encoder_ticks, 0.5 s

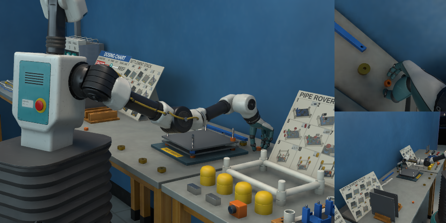R joints 61 22 44 8 -63 8, 686 -484 15, 0 0 -100, 92 -38 0, 36, tips 15 21 124, 24 73 125, 6 72 125, -10 40 66, -21 40 59. Torso joints 240. Base. Camera -1206 -1202 615, 83 51 -22, 52 -85 0
2739,2299,2553,2142,1336,2134,36,15,21,124,24,73,125,6,72,125,-10,40,66,-21,40,59,240,0,0,2048

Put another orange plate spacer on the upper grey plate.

2741,2298,2546,2141,1341,2134,27,15,25,124,24,69,125,6,67,125,-10,40,66,-21,40,59,240,0,0,2048
